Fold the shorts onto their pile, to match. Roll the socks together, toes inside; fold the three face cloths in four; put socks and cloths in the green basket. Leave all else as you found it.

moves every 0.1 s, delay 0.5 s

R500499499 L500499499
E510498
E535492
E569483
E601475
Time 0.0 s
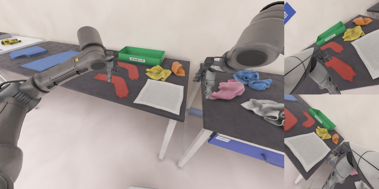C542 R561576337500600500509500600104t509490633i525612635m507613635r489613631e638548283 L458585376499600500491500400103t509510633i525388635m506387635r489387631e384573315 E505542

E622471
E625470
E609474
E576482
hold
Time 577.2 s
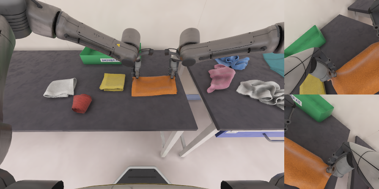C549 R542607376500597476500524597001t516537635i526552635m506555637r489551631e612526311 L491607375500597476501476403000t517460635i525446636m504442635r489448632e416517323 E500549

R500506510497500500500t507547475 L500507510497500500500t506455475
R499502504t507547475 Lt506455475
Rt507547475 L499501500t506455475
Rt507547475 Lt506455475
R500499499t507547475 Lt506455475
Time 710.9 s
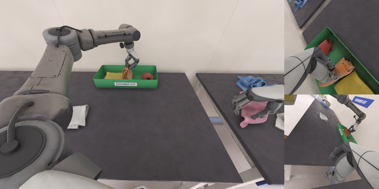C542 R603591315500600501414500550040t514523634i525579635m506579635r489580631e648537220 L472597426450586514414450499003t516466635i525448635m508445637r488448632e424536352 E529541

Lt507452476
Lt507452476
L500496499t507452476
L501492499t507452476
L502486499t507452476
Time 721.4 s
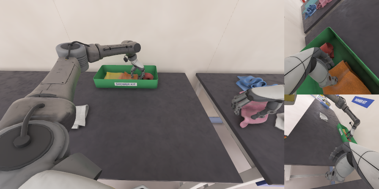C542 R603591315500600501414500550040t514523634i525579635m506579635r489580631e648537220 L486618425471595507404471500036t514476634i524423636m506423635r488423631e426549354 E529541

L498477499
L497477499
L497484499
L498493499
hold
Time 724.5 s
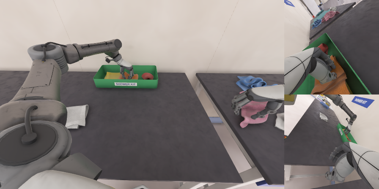C542 R604591315500600501414500550040t514523634i525579635m506579635r489580631e648537220 L469616418491600500400491503011t516463634i525436635m506435635r488435631e407548347 E529541

L500505498
hold
hold
Li500499500m501500501
hold
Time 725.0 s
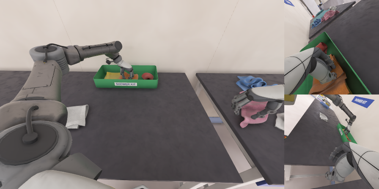C542 R604591315500600501414500550040t514523634i525579635m506579635r489580631e648537220 L469618418491600500400491503011t516463634i525436635m506435635r488435631e408550347 E529541

hold
L498501499
L496501499m500499501
L494500499500501501500i500499501
L493499499m500499500
L493499500
L492499499
L493498499m499500500
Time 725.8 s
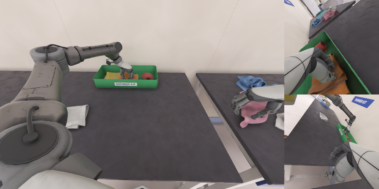C542 R604591315500600501414500550040t514523634i525579635m506579635r489580631e648537220 L469619418491600500400491503012t516464634i525436635m507436635r488435631e408550347 E529541

L493497499t500500501
L495497499
L496497499i500501499
hold
Lt500500499m500501499
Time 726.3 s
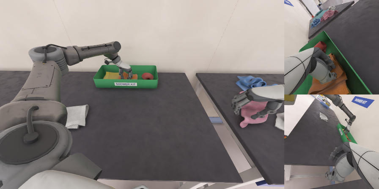C542 R604591315500600501414500550040t514523634i525579635m506579635r489580631e648537220 L466619419491600500401491504012t516463634i525435636m507435636r488435631e407550346 E529541

hold
hold
Lt500501500m501500500
hold
hold
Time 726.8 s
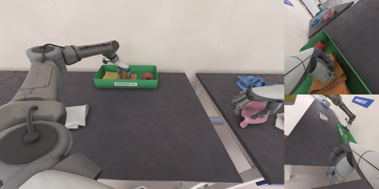C542 R604591315500600501414500550040t514523634i525579635m506579635r489580631e648537220 L463618419491600500401491504012t516463635i525435635m506434636r488435631e406550346 E529541

L500493499t499503500i500497500m500497500r500497500
L500486501501499499500t499507500i500492500m500494500r500493500e503492501
L500480503t499509500i500491500m500491500r500491500e505492503
L499479506e508493503
L498480509e512497506
L496480513t500501500
L494484516
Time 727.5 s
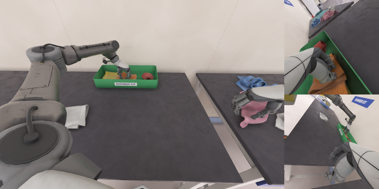C542 R604591315500600501414500550040t514523634i525579635m506579635r489580631e648537220 L464617419491600500401491504012t516464634i525435635m507435635r488435631e406549346 E529541

L494487517
L494490514
L496493510
L498496505
L499498501
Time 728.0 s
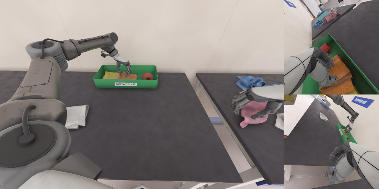C542 R604591315500600501414500550040t514523634i525579635m506579635r489580631e648537220 L462608423492600501400492503030t515472634i525426635m507426635r488426631e409546347 E529541

hold
hold
L499502497500500502500t500502500i500498500m500498500r500498500
L499505496500500505500t500503500i500497500m500497500r500497500
L498509495500500507500
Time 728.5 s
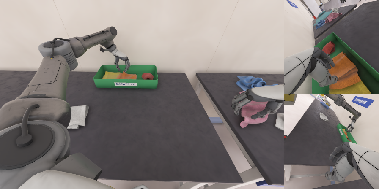C542 R604591315500600501414500550040t514523634i525579635m506579635r489580631e648537220 L460604430492600500400492503030t515472634i525426635m507426635r488426631e416546350 E529541

L499511495501500508500
L498512495501500509500
L498512495500500509500
L499512496500500508500
L499513497500500507500
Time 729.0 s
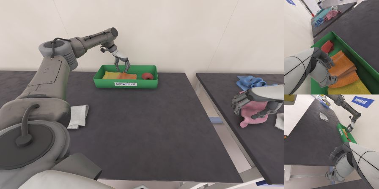C542 R604591315500600501414500550040t514523634i525579635m506579635r489580631e648537220 L459605430488599500401488503033t515474634i525425635m507424635r488424632e416546350 E529541

L499512497501500506500
L500511497501500505500
L500508498500500503500
L500505499500500502500
hold
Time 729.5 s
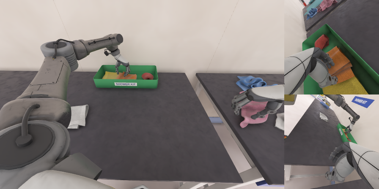C542 R604591315500600501414500550040t514523634i525579635m506579635r489580631e648537220 L458612428472596501404472503036t514475634i525423635m507423635r488423632e417547351 E529541

L500500498
Lm499500501
Li500500501
hold
hold
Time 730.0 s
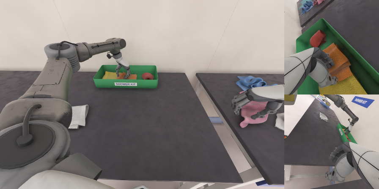C542 R604591315500600501414500550040t514523634i525579635m506579635r489580631e648537220 L457617428466594501406466503035t514475634i525423635m507423635r488423631e418549351 E529541

hold
L499500499500500497500
L498501500500500494500
L497501500500501492500e499503499
L497501499500500492500i500499500
L499500499500500495500m501499500
Li501498499
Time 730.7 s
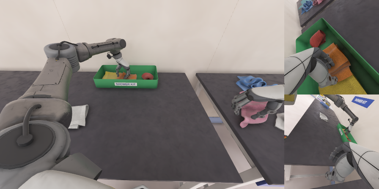C542 R604591315500600501414500550040t514523634i525579635m506579635r489580631e648537220 L457617428466594501406466503035t514475634i525424636m506424635r488423631e418549351 E529541

hold
Lm500498500
Lt500498500i500500501m500501500r500502500
Lt501495500i500503501m500504500r500505500
L501499498r500505500
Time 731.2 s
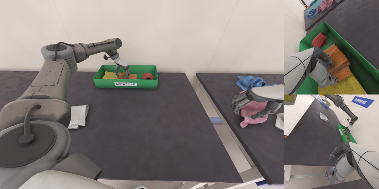C542 R604591315500600501414500550040t514523634i525579635m506579635r489580631e648537220 L457618428477597501403477503035t514475634i525424636m506424635r488423631e415550350 E529541

L502500498t501496500i500505500m500505500r500505500
L502500498t501496500i500506500m500505500r500506500
L503500498i500506500m500505500
L503500498t501497500i500506500m500505500r500506500
L503500498t501497500i500506500m500505500r500506500
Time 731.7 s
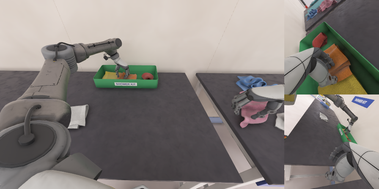C542 R604591315500600501414500550040t514523634i525579635m506579635r489580631e648537220 L457618428477597501403477503031t515472634i525425636m507426635r488426632e415550350 E529541

L503500499t501497500i500506500m500505500r500506500
L503500499t501496500i500506500m500505500r500506500
L503500499t501496500i500506499m500505500r500506500
L503500498t501496500i500506499m500505500r500506500
L503500498t501496500i500506500m500505500r500506500
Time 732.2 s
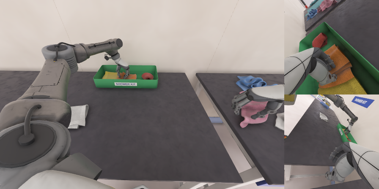C542 R604591315500600501414500550040t514523634i525579635m506579635r489580631e648537220 L458618428477597501403477503018t516467634i525433636m507433635r488434632e416550351 E529541

L503500499t501495500m500505500r500506499
L503500499t501495500i499505500m500505500r500505499
L503500499t501494500i499505499m500505500
Lt501494500m499505500
Lt501490497i499505498m499503498
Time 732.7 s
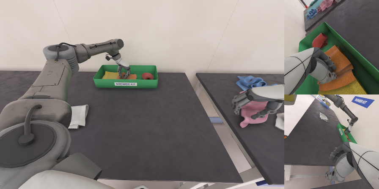C542 R604591315500600501414500550040t514523634i525579635m506579635r489580631e648537220 L460619428477597501403477504005t516463634i525443635m507441635r488443632e416550351 E529541

Lt503473489i496513494m499508495
Lt506459478i494521489m499513492
Lt506457476i494524487m499514493
Lt505460477m499509495
Lt505463478
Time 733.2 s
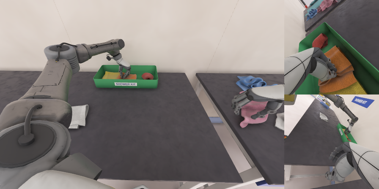C542 R604591315500600501414500550040t514523634i525579635m506579635r489580631e648537220 L461618428477597501403477503000t517461636i525448635m507446636r488449631e417550351 E529541

Lt505464478
Lt505464478
Lt505464479
L499499498t505464479
L498497498499499499500t505464478i491525486
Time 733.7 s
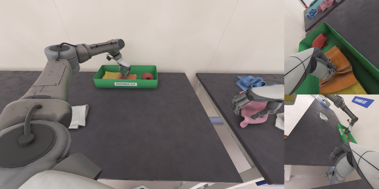C542 R604591315500600501414500550040t514523634i525579635m506579635r489580631e648537220 L461618428477597501403477504000t518452633i526446636m506456631r488449631e417550351 E529541

L497496498t505464478
L497495499t505464478
L497494499t505464479i491525487
L498494499t505464479
L499495498t505464479
Lt505465478i491526486
Lt505465478
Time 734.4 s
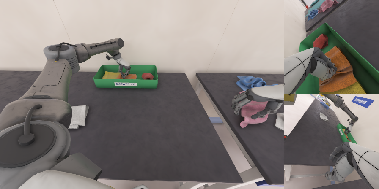C542 R604591315500600501414500550040t514523634i525579635m506579635r489580631e648537220 L461618427478598500403478503000t518451633i527446636m506455631r488449631e417550351 E529541

L500499499t505465478
Lt505465478
Lt505465478
Lt505465478
L498498499501501500500t505465478
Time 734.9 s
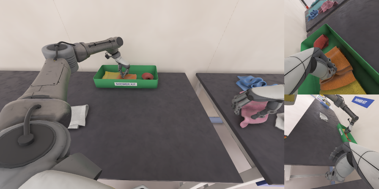C542 R604591315500600501414500550040t514523634i525579635m506579635r489580631e648537220 L460616427478598500403478503000t518451633i527446636m506455631r488449631e416549351 E529541

L497496499t505465478
L495495499t505465478
L495495499t505465478
L494496499t505465478
L494496499t505465478
L494497499t505465478
L495497499t505465478
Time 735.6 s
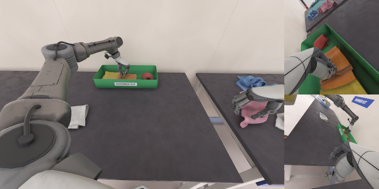C542 R604591315500600501414500550040t514523634i525579635m506579635r489580631e648537220 L459615428478598501403478504000t518451633i526446636m506455631r488449631e416549350 E529541

Lt505465478
Lt505465478
L500499498t499505501i499500499m500491504r500496500
Lt499506501i499499500m500490504
Lt501497498i498504498m499493503
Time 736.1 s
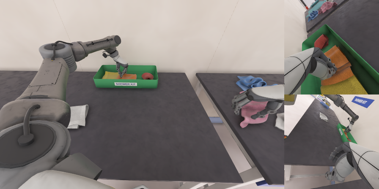C542 R604591315500600501414500550040t514523634i525579635m506579635r489580631e648537220 L457614428478598501403478504000t518451633i526446636m506455631r488449631e415549350 E529541

Lt502490496i498509497m499496502
Lt501495498i498507498m500495503
L500497499500500501500t499504500i500499500m500489504r500494501
L500496500t497518502i500488501m500478505r500486501
L500495500501500500500t495527501i500478500m500473504r500483500
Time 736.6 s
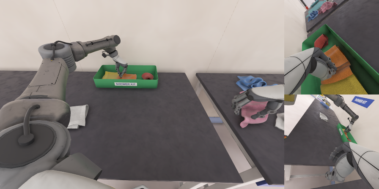C542 R604591315500600501414500550040t514523634i525579635m506579635r489580631e648537220 L456614428478598501403478504000t518452633i526443636m506453632r488446631e414548350 E529541

L500496499501500498500i501479500m500484500r500482500
L500496498500500497500t498513500i499487499m500488499r500489500
Lr500493500
L501498499500500498500m501496500
L502499499500500497500
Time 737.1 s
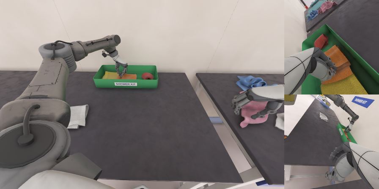C542 R604591315500600501414500550040t514523634i525579635m506579635r489580631e648537220 L456613428477597501403477504000t518456632i526441636m505442635r488439632e415548350 E529541

L502499498500500497500
L502500498500500498500t500499501i499501500
L501502498500500498500
L501504499500500498500i499501499
L501505499
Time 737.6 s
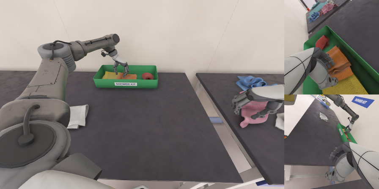C542 R604591315500600501414500550040t514523634i525579635m506579635r489580631e648537220 L456612428480598501402480504041t514478633i526421636m506421636r488421631e414548350 E529541

L502505498500500499500
L501504498
L500504498
L500504499
L500503499
